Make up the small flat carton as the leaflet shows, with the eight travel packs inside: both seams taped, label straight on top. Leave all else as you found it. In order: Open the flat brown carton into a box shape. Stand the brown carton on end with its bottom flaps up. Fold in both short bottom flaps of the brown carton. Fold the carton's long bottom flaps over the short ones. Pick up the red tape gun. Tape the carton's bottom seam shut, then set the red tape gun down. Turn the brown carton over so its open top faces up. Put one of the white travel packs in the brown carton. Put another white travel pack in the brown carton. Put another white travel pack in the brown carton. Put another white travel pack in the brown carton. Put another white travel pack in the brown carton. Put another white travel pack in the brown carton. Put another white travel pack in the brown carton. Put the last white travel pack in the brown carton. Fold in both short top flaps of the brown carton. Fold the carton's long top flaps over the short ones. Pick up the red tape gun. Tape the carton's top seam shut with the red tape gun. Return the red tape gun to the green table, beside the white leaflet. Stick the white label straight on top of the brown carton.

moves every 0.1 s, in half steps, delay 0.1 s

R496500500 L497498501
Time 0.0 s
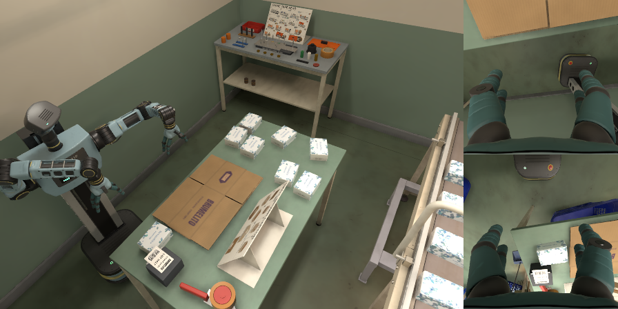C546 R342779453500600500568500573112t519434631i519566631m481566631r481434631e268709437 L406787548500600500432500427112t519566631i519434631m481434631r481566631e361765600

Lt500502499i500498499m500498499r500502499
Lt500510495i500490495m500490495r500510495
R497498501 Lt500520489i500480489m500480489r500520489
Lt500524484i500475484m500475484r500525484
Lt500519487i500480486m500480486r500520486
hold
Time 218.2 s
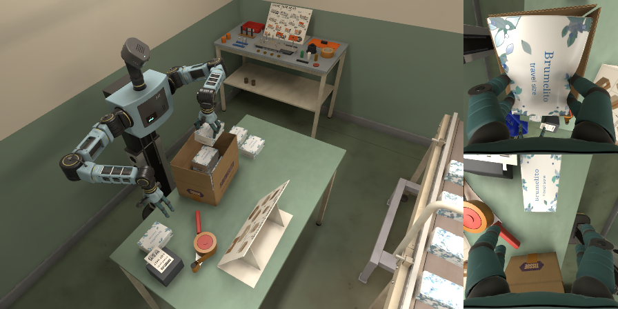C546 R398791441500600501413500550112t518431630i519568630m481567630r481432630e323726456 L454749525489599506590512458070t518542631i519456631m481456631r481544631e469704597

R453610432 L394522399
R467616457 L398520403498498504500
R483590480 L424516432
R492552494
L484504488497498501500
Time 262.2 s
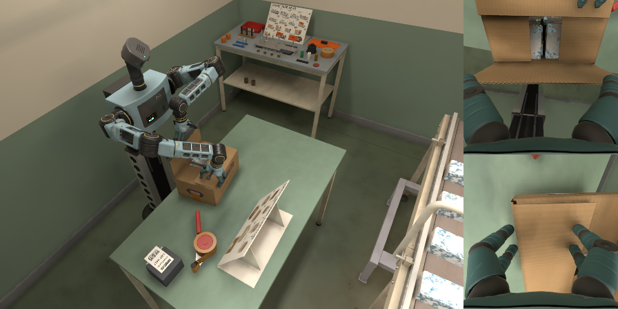C546 R460799493476596510412473538087t518452631i519555630m481556630r481452631e401722481 L425767537501600499460499408112t519592615i519406613m481406613r481594613e468700599

Ri500489501m500490501 L461562525e501516480
Ri500490501m500491501 L488576512e506528483
Rm500492501 L521558494e511528496
Rm500492501 L547532481e514522512
Ri500493501 L567516473e515518519
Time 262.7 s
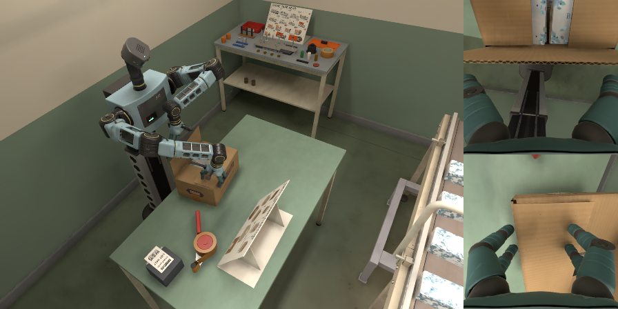C546 R460799493476596510412474538080t518452631i519548631m481548631r481452631e401722481 L418778542500600500460500408112t519592615i519406613m481406613r481594613e469703596

L576514468
L578524469t500502498
Ri500495500m500496500 L576536468
Ri500498500 L568552471500500500500t501502498i500501500
Rm500499500 L559564475t501502498
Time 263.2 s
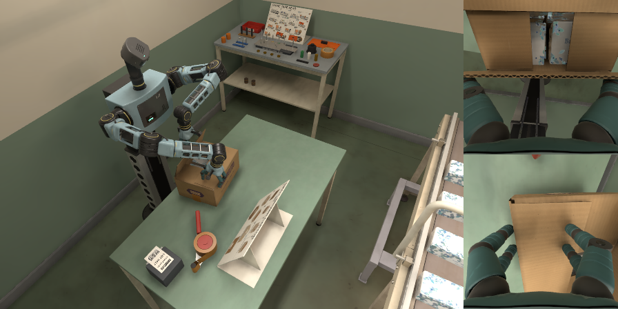C546 R460799493476597510412474539077t518452631i519545632m481545631r481452631e401722481 L432782536500600500459500409112t518593614i519405613m481406613r481594613e471708598

Ri500499500m500499500 L544578484t501503498
Ri500499500m500499500 L530580488t501503498i500502501
Ri500499500m500499500 L514562494t501501499
Ri500499500m500500501 L505538498
Ri500499500 Li500499499
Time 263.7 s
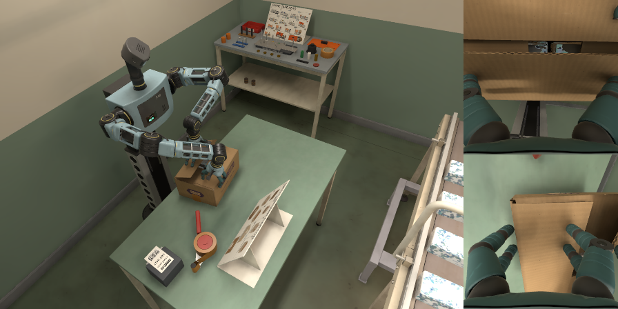C546 R461799493476596510412474538079t518452631i519546631m481546631r481452631e401722481 L440795533500600501459501409112t519596611i519408614m481406613r481594613e472714596

Ri500499500 Lt500498501i500499498
Ri500500501 Lt500499501i500498498
Ri500500501m500500499 Lt500499500
R499500502m500501500 L497500501t500501499i500497497
R496478503497500492500i500501500 L497476501
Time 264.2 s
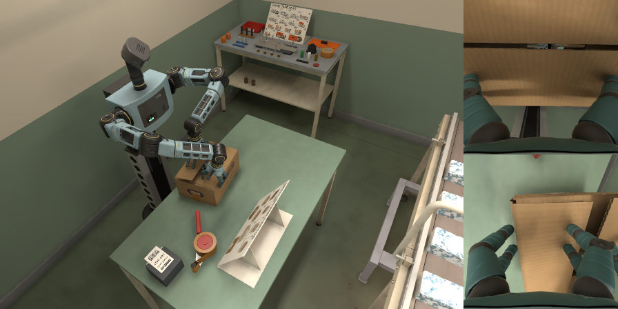C546 R461799493476597510412474539079t518452631i519547632m481547631r481452631e401722481 L440796533500600500459500409112t519593614i519408614m481406613r481594613e472714596

R496448503493500483500m500501500 L497446501i500497497
R495418502488500474500i500500499 L497412501
R494400504485500466500 L497386501t500496503i500503502m500504503r500496503e494448522
R492388503485500462500 L499370506t500487508i500513508m500513508r500487508e491442527
R490380502483500458500t500504500i500497500m500497500r500504500 L503362512500502500500t500487509i500513509e490440533
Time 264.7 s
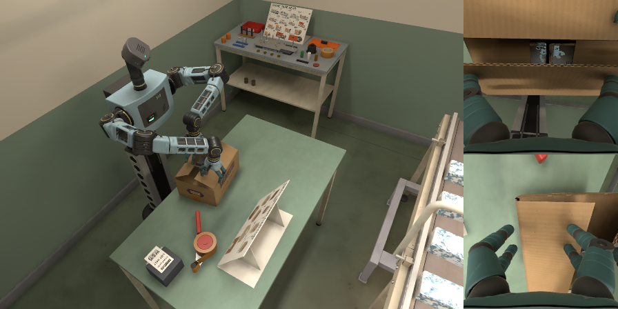C546 R461789493487599505409486540079t518452631i519547631m481547631r481452631e395712476 L440786532500600500459500409112t519592614i519408615m481406614r481594614e472710599

R478380491486498464500t500512500i500487500m500489500r500512500 L514364527499514497500t500487508i500513508m500511506r500489506
R463386480491494473500t500512500m500488500r500512500e417432470 L525370541499530497500t500489507i500511507m500511507r500489507
R449404459496490485500t500511500i500489500m500489500r500512500 L538388554498542495500t500486508i500511507m500512508r500488508
R438426441499486493500t500503500m500495500r500506500 L550406562499550493500t500488506i500513507m500512508r500488508
R436462417503480499500t500502500i500498500r500502500 L559432567497552492500t500494503i500511505m500512506r500488506
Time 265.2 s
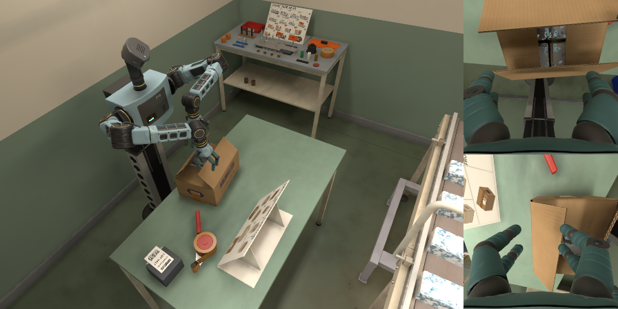C546 R457767490510599497408511538056t518464631i519536631m481536631r481463631e379697469 L444760537501600498449499414112t519572628i519426626m481424625r481576625e471700609

R441498402505474503500t500503500i500496500m500496500r500503500 L566454566497552492500t500497501i500505502m500506503r500494503
R452530390507468504500t500502500i500499500m500498500r500502500 L570470566499552493500t500497501i500503501m500506502r500494502
R462554386506468505500t500501500 L574480563500552491500i500502501
R473570387506468505500i500501500 L574486563498554490500t500496501i500507502m500507502r500493502
R480580390505470507500 L574488563497554492500t500499500i500502500m500502500r500499500e495524578
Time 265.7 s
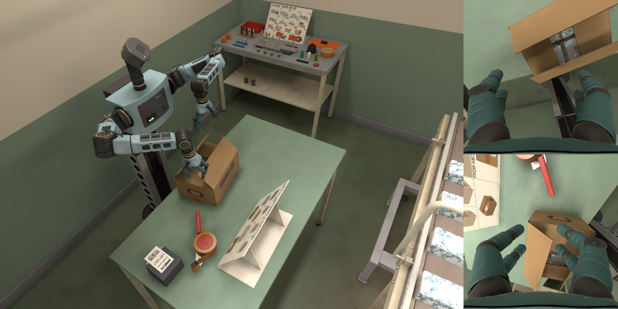C546 R446767469510599503402509520049t518467631i519532631m481533631r481467631e364703459 L459750551505600494420501440111t519563631i519436631m481436631r481564631e473703630

R486586393507470508500 L573490565497554492500t500498500i500504501m500504501r500496501e492526581
R487590394506472510500 L571490568497552492500t500501499i500498499m500498499r500501499e487526576
R489592395507472508500 L568492571497552492500e485530577
R490594397505472507500 L565494572498552490500m500498499r500502499e480530577
R491598413504474506500 L559498576498552490500
